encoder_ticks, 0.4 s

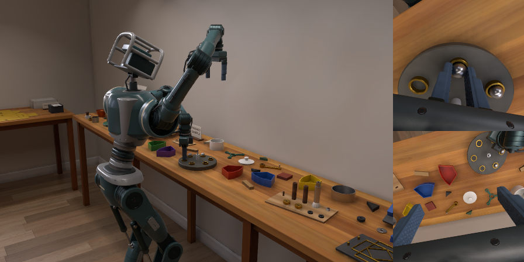R joints 164 35 -126 84 -36 111 -140, 351 -224 1349, 0 0 -100, 0 100 0, 110. L joints 95 6 -108 113 88 -72 67, 299 -35 905, 0 0 -100, 64 77 0, 20. Torso joints 409. Base. Camera -735 -1585 1530, 56 79 -25, 81 -58 0
3913,2444,615,3005,1641,3312,459,110,3134,2118,820,3334,3050,1227,2805,20,409,0,0,2048

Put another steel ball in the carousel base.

3913,2443,615,3005,1641,3312,459,110,3133,2118,820,3333,3052,1227,2802,34,409,0,0,2048
